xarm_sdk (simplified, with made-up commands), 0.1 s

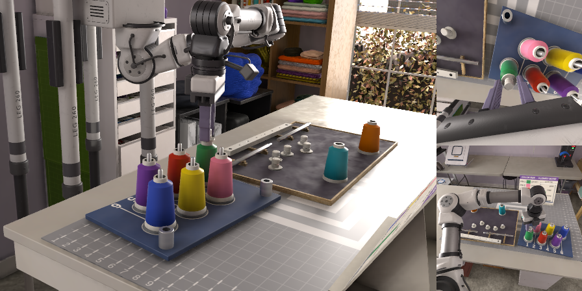R 647 -227 127, 0 0 -100, 44 -90 0, 32. Base. Camera 1244 -1022 436, -55 77 -32, 81 59 4
arm.set_servo_cartesian([646.7, -227.4, 126.7, 180.0, 0.1, 25.8])
arm.set_gripper_position(246)
base.move(0.0, 0.0, 0.0)

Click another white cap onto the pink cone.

arm.set_servo_cartesian([646.7, -227.4, 129.7, 180.0, 0.1, 25.8])
